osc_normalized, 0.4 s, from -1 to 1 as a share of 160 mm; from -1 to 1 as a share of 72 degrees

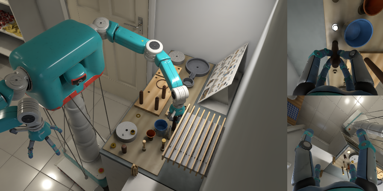R 328 -360 372, 0 0 -100, 0 100 0, 126, tips 0 -73 123, 72 0 123, 0 72 123, -72 0 123. L 597 227 119, 0 0 -100, -57 -82 0, 19, tips 0 17 123, 16 0 122, 0 -15 123, -16 0 123. Base. Camera 952 -543 1279, -39 52 -76, 79 61 1

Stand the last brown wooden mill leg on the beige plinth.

[0.000, 0.000, 0.000, 0.000, 0.000, 0.000, -1.00, 0.000, 0.000, 0.000, 0.000, 0.000, 0.000, 0.000, 0.000, 0.000, 0.000, 0.000, 0.000, -0.128, -0.024, 0.408, 0.000, 0.000, 0.000, 0.93, 0.000, 0.000, 0.000, 0.000, 0.000, 0.000, 0.000, 0.000, 0.000, 0.000, 0.000, 0.000, 0.000, 0.000, 0.000]
